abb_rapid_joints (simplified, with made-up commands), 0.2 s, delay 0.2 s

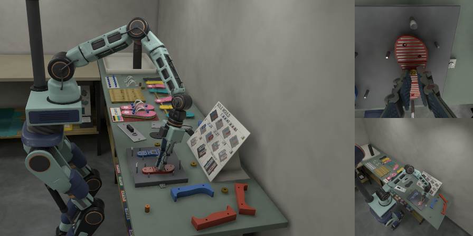R joints 6 58 -36 93 25 50 116, 408 -299 792, -27 -7 -96, 25 -97 0, 14. Torso joints 351. Base. Camera 96 -1467 1559, 27 87 -41, 96 -27 8
MoveAbsJ [6.2,58.0,-36.5,93.3,25.1,50.0,115.9], v10, fine, tool0;
g_MoveTo 13.7;
Set_torso [351.5];
Set_base [0.0,0.0,0.0];

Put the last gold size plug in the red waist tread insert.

MoveAbsJ [7.2,56.7,-35.6,94.9,26.1,48.0,114.3], v40, fine, tool0;
g_MoveTo 26.7;
Set_base [0.0,0.2,0.0];
